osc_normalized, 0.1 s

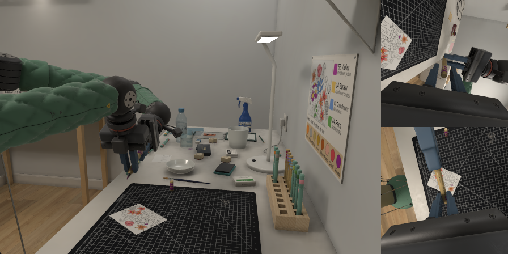R 708 -52 181, -1 34 -94, 100 2 0, 11. L 706 22 199, 2 -94 -35, 1 -35 94, 28. Base. Camera 997 -750 457, -18 96 -22, 98 19 0

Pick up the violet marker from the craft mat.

[0.000, 0.000, 0.000, 0.000, 0.000, 0.000, 1.00, 0.002, -0.067, -0.026, 0.000, 0.000, 0.000, 0.50, 0.000, 0.000, 0.000]
